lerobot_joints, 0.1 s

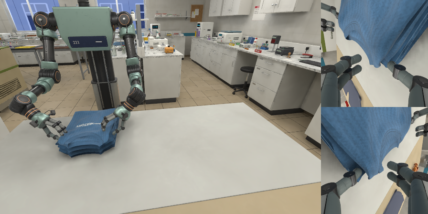R joints 14 5 74 51 -73 -77, 557 -120 907, 28 68 -68, 26 63 73, 49, tips 0 -34 146, 12 32 147, -12 33 147. L joints 14 6 75 51 -74 -77, 555 124 908, 27 -68 -68, -25 64 -73, 50, tips 0 34 145, 12 -33 146, -12 -33 146. Torso joints 861. Base. Camera 1254 300 1412, -87 12 -48, 14 99 -1
{"right_j1.pos": 13.8, "right_j2.pos": 5.4, "right_j3.pos": 74.5, "right_j4.pos": 50.7, "right_j5.pos": -73.5, "right_j6.pos": -77.0, "right_grip.pos": 39, "right_thumb_x.pos": 0.0, "right_thumb_y.pos": -33.6, "right_thumb_z.pos": 145.7, "right_index_x.pos": 11.5, "right_index_y.pos": 32.4, "right_index_z.pos": 146.9, "right_middle_x.pos": -11.5, "right_middle_y.pos": 32.8, "right_middle_z.pos": 146.8, "left_j1.pos": 13.7, "left_j2.pos": 5.9, "left_j3.pos": 74.8, "left_j4.pos": 51.1, "left_j5.pos": -74.3, "left_j6.pos": -77.1, "left_grip.pos": 39, "left_thumb_x.pos": 0.0, "left_thumb_y.pos": 33.9, "left_thumb_z.pos": 145.4, "left_index_x.pos": 11.5, "left_index_y.pos": -32.7, "left_index_z.pos": 146.2, "left_middle_x.pos": -11.5, "left_middle_y.pos": -32.9, "left_middle_z.pos": 146.5, "t1.pos": 860.9, "forward.pos": 0.0, "left.pos": 0.0, "turn_left.pos": 0.0}

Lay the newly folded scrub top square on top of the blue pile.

{"right_j1.pos": 14.0, "right_j2.pos": 6.0, "right_j3.pos": 74.9, "right_j4.pos": 50.5, "right_j5.pos": -74.4, "right_j6.pos": -76.1, "right_grip.pos": 39, "right_thumb_x.pos": 0.0, "right_thumb_y.pos": -33.9, "right_thumb_z.pos": 145.7, "right_index_x.pos": 11.5, "right_index_y.pos": 32.6, "right_index_z.pos": 146.9, "right_middle_x.pos": -11.5, "right_middle_y.pos": 32.5, "right_middle_z.pos": 146.8, "left_j1.pos": 14.0, "left_j2.pos": 6.6, "left_j3.pos": 75.1, "left_j4.pos": 51.1, "left_j5.pos": -74.9, "left_j6.pos": -76.7, "left_grip.pos": 39, "left_thumb_x.pos": 0.0, "left_thumb_y.pos": 34.0, "left_thumb_z.pos": 145.4, "left_index_x.pos": 11.5, "left_index_y.pos": -32.8, "left_index_z.pos": 146.2, "left_middle_x.pos": -11.5, "left_middle_y.pos": -33.0, "left_middle_z.pos": 146.4, "t1.pos": 860.9, "forward.pos": -0.2, "left.pos": 0.0, "turn_left.pos": 0.0}
